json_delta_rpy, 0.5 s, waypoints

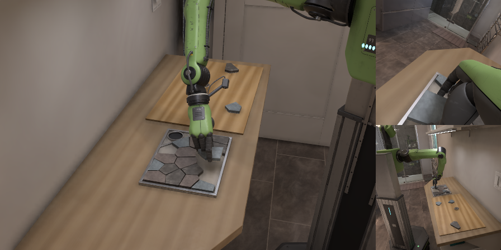R 313 -321 59, -13 16 -98, 78 62 0, 32, tips 14 14 124, 14 77 125, 7 45 63, -10 43 55. Base. Camera 1035 282 732, -61 -59 -53, -70 72 1

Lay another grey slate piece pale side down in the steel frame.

{"arm": {"position": {"x": 2.9, "y": 2.8, "z": -38.0}, "rotation": {"roll": 0.6, "pitch": 0.1, "yaw": 0.2}, "grip": 0.18, "thumb": {"thumb_x": 1.7, "thumb_y": 18.1, "thumb_z": -1.9}, "index": {"index_x": 3.0, "index_y": -18.8, "index_z": -3.9}, "middle": {"middle_x": 0.0, "middle_y": 0.0, "middle_z": -0.1}, "ring": {"ring_x": 0.0, "ring_y": -0.9, "ring_z": 0.8}}}
